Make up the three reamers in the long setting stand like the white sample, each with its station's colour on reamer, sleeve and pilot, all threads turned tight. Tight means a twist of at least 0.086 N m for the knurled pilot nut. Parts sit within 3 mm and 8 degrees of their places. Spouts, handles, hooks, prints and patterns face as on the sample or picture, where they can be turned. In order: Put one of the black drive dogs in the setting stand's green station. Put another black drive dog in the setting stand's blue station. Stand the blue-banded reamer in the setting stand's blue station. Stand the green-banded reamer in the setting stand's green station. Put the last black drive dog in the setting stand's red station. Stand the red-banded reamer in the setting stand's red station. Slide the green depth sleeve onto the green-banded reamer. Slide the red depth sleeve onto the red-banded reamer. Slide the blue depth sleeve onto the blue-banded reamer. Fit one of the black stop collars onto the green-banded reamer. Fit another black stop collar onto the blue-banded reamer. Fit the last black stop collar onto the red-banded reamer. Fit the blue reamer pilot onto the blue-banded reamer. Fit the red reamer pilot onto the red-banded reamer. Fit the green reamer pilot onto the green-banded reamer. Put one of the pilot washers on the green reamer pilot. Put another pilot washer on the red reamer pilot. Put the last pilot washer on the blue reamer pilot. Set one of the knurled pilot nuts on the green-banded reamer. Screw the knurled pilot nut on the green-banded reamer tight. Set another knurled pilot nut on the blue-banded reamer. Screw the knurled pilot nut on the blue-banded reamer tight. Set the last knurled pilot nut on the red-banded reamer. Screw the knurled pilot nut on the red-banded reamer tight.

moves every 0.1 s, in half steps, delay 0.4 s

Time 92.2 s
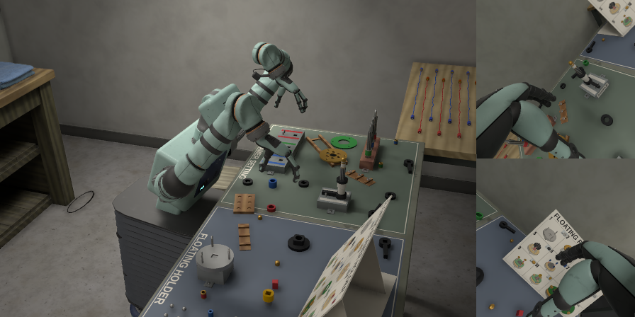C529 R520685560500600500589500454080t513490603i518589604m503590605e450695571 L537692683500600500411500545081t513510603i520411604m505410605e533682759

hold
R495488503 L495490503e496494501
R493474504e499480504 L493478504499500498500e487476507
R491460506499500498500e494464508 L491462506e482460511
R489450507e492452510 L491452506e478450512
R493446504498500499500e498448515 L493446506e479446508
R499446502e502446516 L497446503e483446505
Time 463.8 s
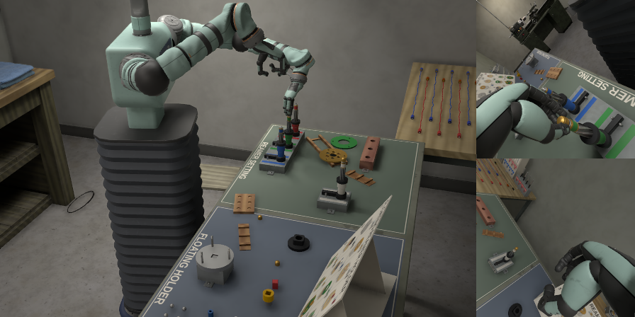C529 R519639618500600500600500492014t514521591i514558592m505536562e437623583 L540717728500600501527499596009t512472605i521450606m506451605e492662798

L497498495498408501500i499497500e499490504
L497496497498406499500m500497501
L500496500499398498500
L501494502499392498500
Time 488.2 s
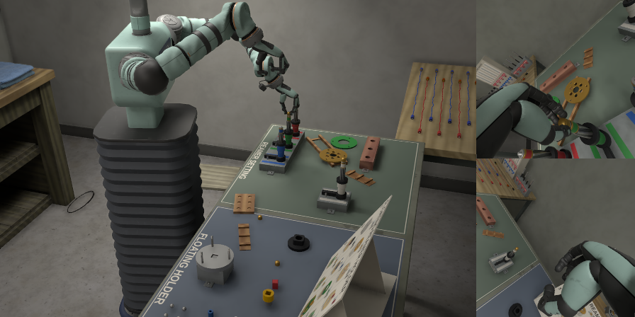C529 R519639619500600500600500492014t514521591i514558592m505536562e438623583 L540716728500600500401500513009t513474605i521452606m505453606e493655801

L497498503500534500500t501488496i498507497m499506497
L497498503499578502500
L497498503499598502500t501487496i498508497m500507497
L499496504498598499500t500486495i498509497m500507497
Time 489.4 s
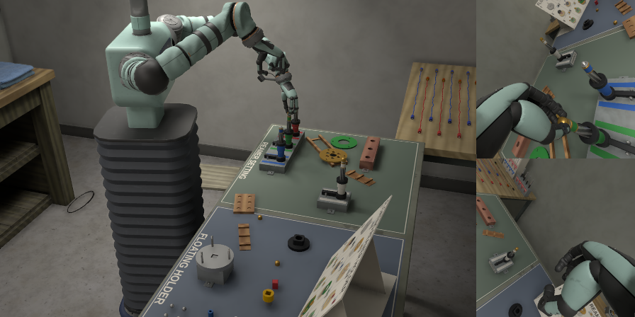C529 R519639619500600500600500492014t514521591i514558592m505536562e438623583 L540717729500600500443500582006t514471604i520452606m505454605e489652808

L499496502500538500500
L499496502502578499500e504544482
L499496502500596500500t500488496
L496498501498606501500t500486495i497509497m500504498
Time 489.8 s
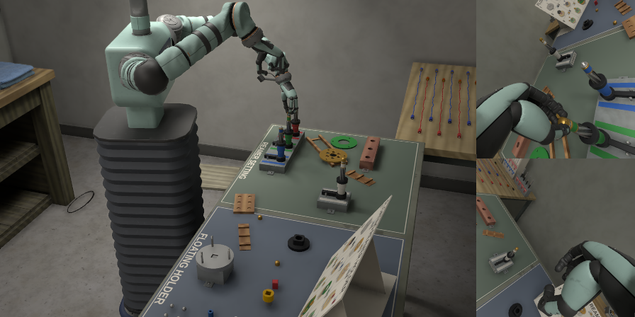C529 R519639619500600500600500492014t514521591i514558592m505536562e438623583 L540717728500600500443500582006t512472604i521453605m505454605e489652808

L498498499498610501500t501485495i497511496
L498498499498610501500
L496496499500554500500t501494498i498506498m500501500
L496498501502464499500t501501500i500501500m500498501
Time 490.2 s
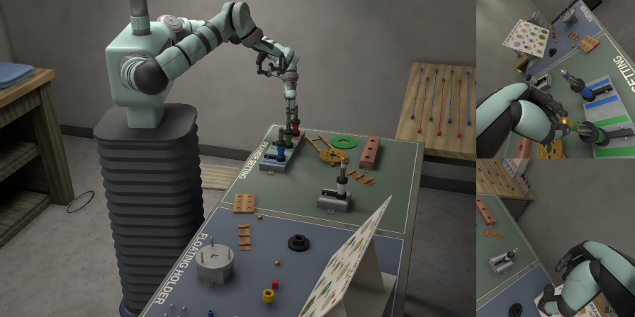C529 R519639619500600500600500492014t514521591i514558592m505536562e438623583 L540717729500600501507499600004t512470604i521451606m505456604e492661800

L495498505502406499500t501502500i500500499m500497501e475490585
L496498507501390498500t501502500i500499499m500496500
L496500507499392498500t501502500i500498499m500496500
L499498502498398499500t501503500i500497500m500495500
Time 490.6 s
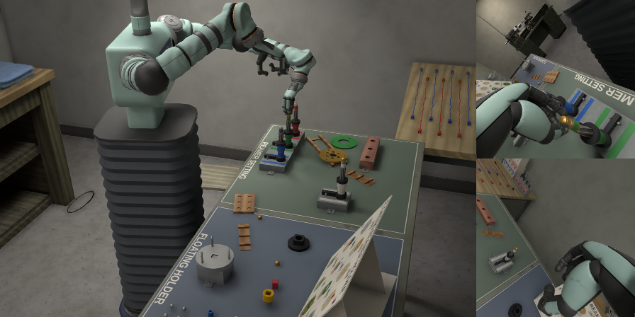C529 R519639618500600500600500492014t514521591i514558592m505536562e438623583 L540717728499600500538500592004t511470604i521450606m505458603e494663792

L498496499498402501500t501508500i499491500m500489501
L495496495498408501500t501506501i499493500e498488507
L497496495500408500500i499496500
L500496500499400498500m501497501e510526475
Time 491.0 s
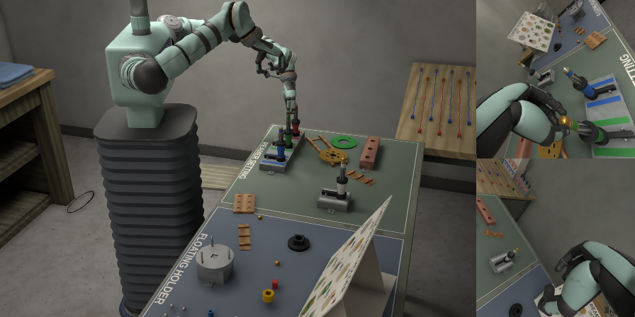C529 R518638620500600500600500492014t514521591i514558592m505536562e438623583 L540717729500600501460499592010t512473604i522448605m505453603e490655807

L499496502499396496500i499501500
L499496502499430496500
L499494502499472498500
L499496502
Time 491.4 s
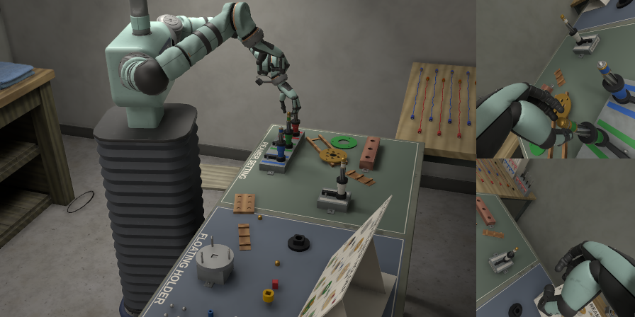C529 R519639619500600500600500492014t514521591i514558592m505536562e438623583 L540717728499600501410499543024t513479605i521442606m505443604e490656805

hold
hold
Lt500496500i500503500m500502500
Lt500494500i500506500m500505500
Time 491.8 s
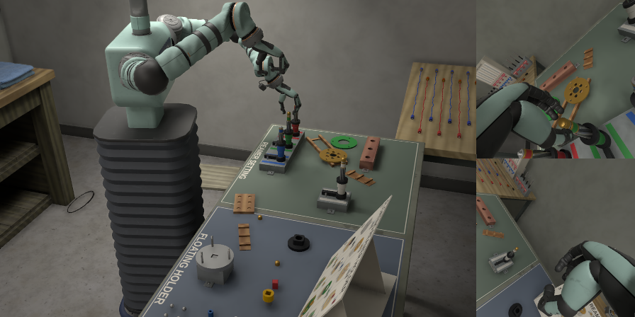C529 R519639619500600500600500492014t514521591i514558592m505536562e438623583 L540716728500600499401500512024t513479605i520442606m506443605e492657801

Lt500494500
Lt500494500i500506500m500505500
Lt500494500i500506500m500505500
Lt500494500i500506500m500505500
Lt500499499i500502499m500505500
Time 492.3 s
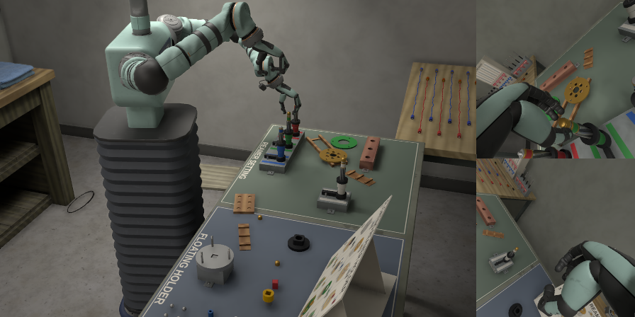C529 R519639619500600500600500492014t514521591i514558592m505536562e438623583 L540716728500600500401500513017t513475605i520446606m506445605e492657801

Lt500495499i500504499m500501500
Lt501488496i499506498m499503498
Lt502482494i498508497m499505497
L498498501500506500500i498508497
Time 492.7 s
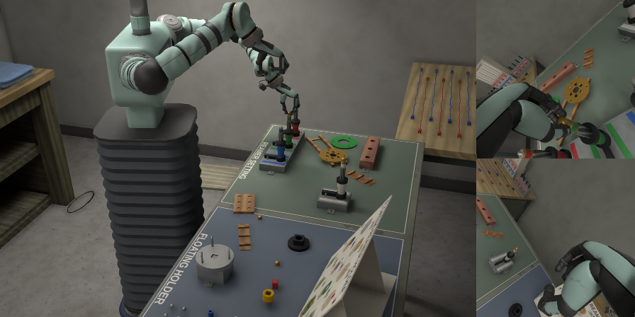C529 R519639619500600500600500492014t514521591i514558592m505536562e438623583 L540716728500600500401500513009t513472606i520451606m506451606e492657801

L496498501500542500500i498509496m500506497
L497500503501584502500
L497500505500602500500t501483494i498511496
L499498504498600501500t499482493i497512496
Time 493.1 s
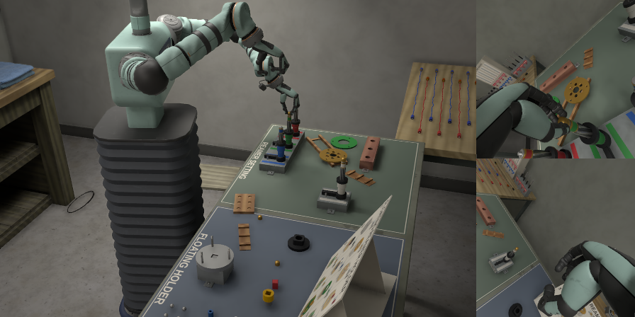C529 R519639619500600500600500492014t514521591i514558592m505536562e438623583 L540716728500600500401500514006t513470605i520451606m505452605e492657802

L501496502498572499500t497483493
L502494499497532497500m500502499
Lt497486495m500501500
L496496499500502500500t496488496m501500500
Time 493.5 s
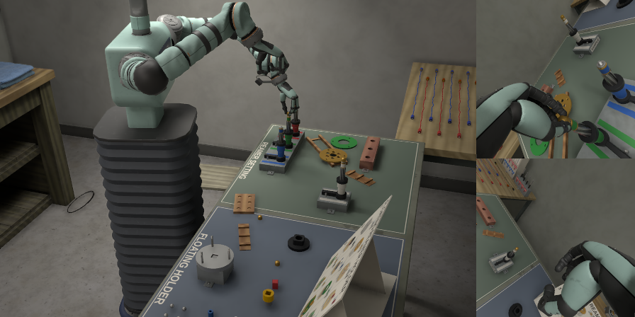C529 R519638619500600500600500492014t514521591i514558592m505536562e438623583 L540717729499600501432499573004t516469605i521450606m505454604e489654808

Lt496487495m500501500
Lt496484494i497515495
Lt497484494i497514495
Lt498492498i499507498
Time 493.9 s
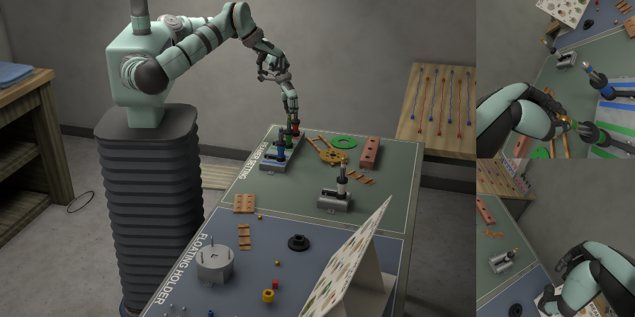C529 R519639619500600500600500492014t514521591i514558592m505536562e438623583 L540717729500600500443500582004t516469604i521449606m505455604e489654808

Lt501500500i500499500m501500500
Lt500501500m500499500
Lt500502500i500498500m500498500
Li500498500m500497500
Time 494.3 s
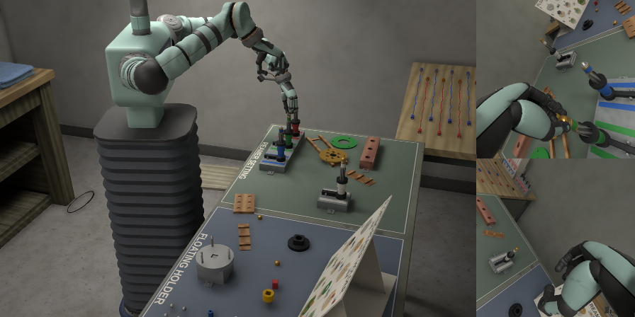C529 R519639619500600500600500492014t514521591i514558592m505536562e438623583 L540717729500600500443500582005t515469605i521449607m505455604e489654808

Lt499503500i499497500m500496500
Lt498508499i499493499m501488500
Lt498509499i499493499m500488501
Li500495499m500491501
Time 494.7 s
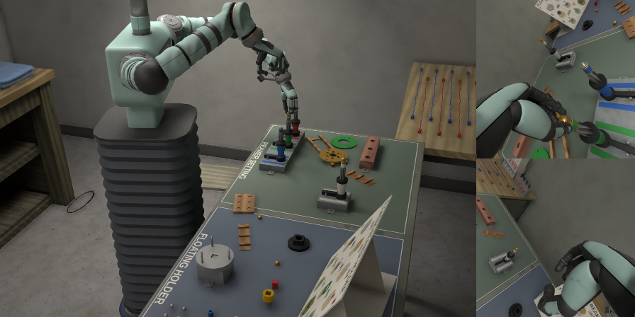C529 R519639619500600500600500492014t514521591i514558592m505536562e438623583 L540717728500600500443500582009t516472605i521447607m505453604e489654808

Lt498504500i500498499
hold
Li500501500
L499486502
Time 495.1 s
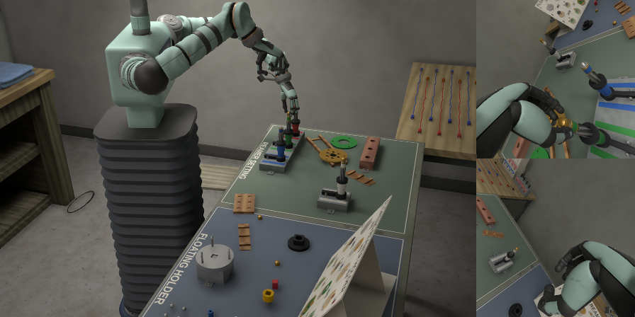C529 R519639619500600500600500492014t514521591i514558592m505536562e438623583 L540717728500600500443500582026t514480604i520440606m505441605e489654808

L499470502
L496472501501474502500
L496486501501436502500
L496494501500410500500
L498496501499396498500
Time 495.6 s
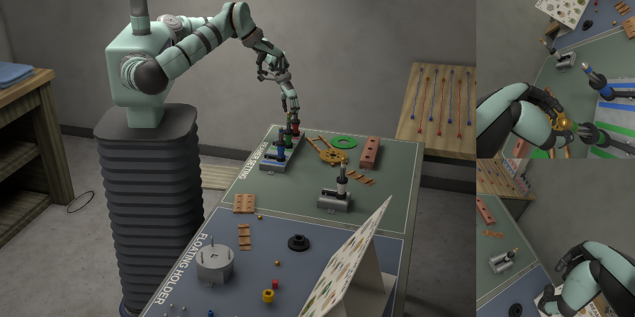C529 R519639619500600500600500492014t514521591i514558592m505536562e438623583 L540715729500600500443500582029t513481605i520440605m505440605e489653808

L500494500499406498500
L498496501499450498500
L496498501502484499500
hold
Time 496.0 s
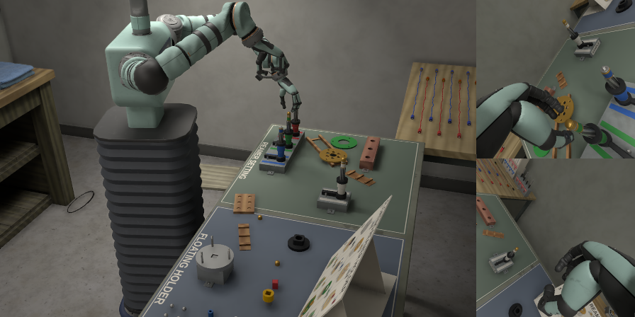C529 R519639619500600500600500492014t514521591i514558592m505536562e438623583 L540712729499600500410499544028t513481605i520441605m505440605e491652805

L497498505500500500500
L497498503
hold
hold
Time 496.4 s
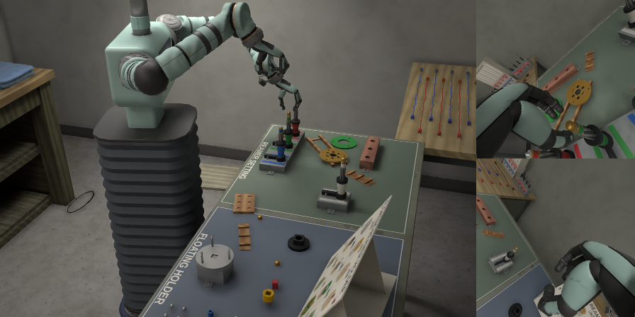C529 R519639619500600500600500492014t514521591i514558592m505536562e438623583 L540712728500600500401500513028t513481605i520441605m505440605e493652801

hold
hold
L499500502
hold
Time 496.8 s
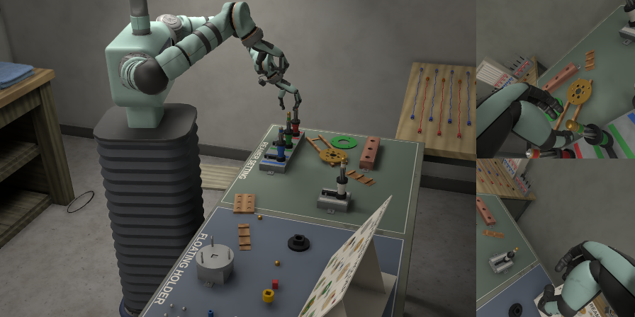C529 R519639619500600500600500492014t514521591i514558592m505536562e438623583 L540712729500600500401500513028t513481605i520441605m505440605e493652801

L497498503
hold
hold
Lt500502500i500497500m500502499
Lt500509502i498488502m499512492
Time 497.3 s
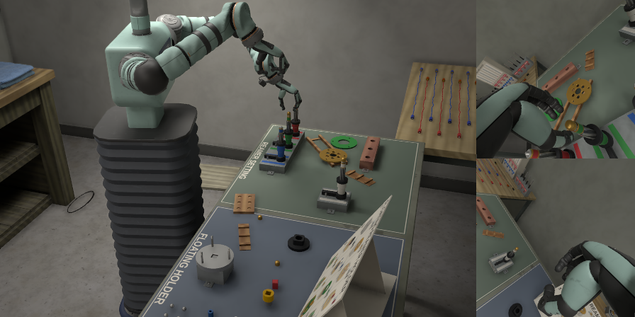C529 R519639619500600500600500492014t514521591i514558592m505536562e438623583 L540712729500600500401500513028t513481605i520441605m505440605e493652802

Lt500520501i496478501m499520478
Lt500525499i496476499m500519468
Lt500521497i495482496m501512470
Li496491497
Lm501502492
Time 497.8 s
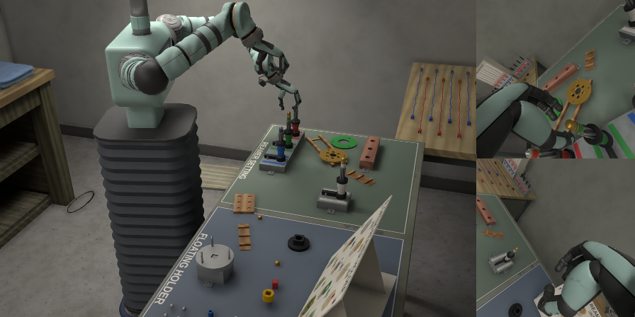C529 R519639619500600500600500492014t514521591i514558592m505536562e438623583 L540712729500600500401500513037t512490606i519429608m504452596e493652802

Lm500501495
Lt500499500i499502500m500500496
L498500501t500493501i499507498
L498502501t501490499i500512492
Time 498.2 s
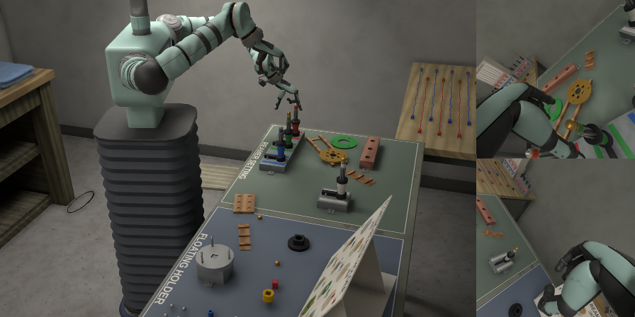C529 R519639619500600500600500492014t514521591i514558592m505536562e438623583 L540712729500600500401500513058t512509604i514414605m505464567e493652802

L499502502t500487493i500510490
L499504502t500487487i500510487
L499504502t500490488i501510492
L498504501t500489492i501510496
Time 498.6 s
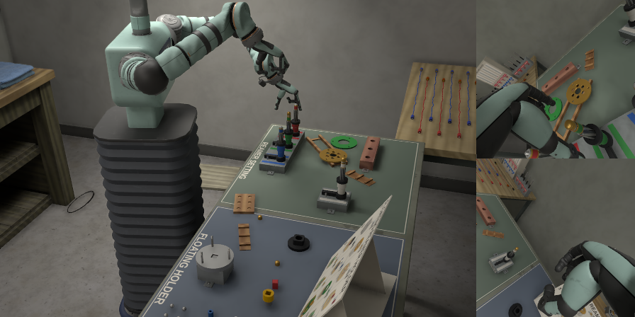C529 R519639619500600500600500492014t514521591i514558592m505536562e438623583 L540713729500600500401500513049t513504604i512422604m505464563e493652801

L498504501t501490497i501510499
L499502502t501490499i500505500
L499502502t501497499i501505500
L499504502i500502500
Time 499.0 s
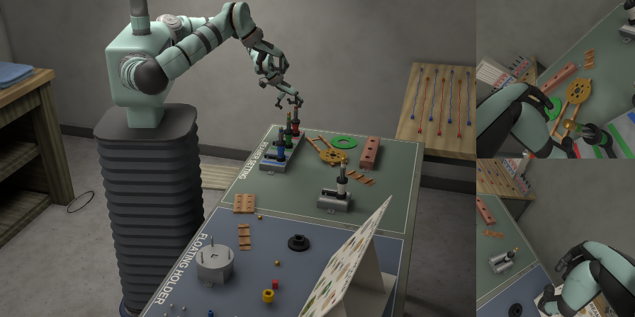C529 R519639619500600500600500492014t514521591i514558592m505536562e438623583 L540714729500600500401500513028t513490592i513435592m505464563e493653801

L498504501t500501500
L498504501t500499500
L499504502t500497500
L499502502i501503499m500500499
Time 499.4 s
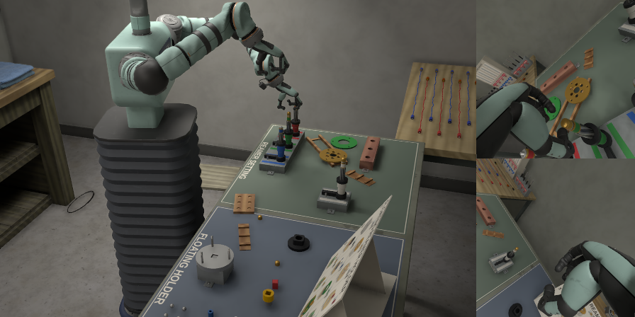C529 R519639619500600500600500492014t514521591i514558592m505536562e438623583 L540716729500600500401500513017t514482590i514442592m505464563e493654801

L499502502t500499500i500501500
L499504502t500498500i500502500
L499504502t500499500i499499500
L499504502i500499500
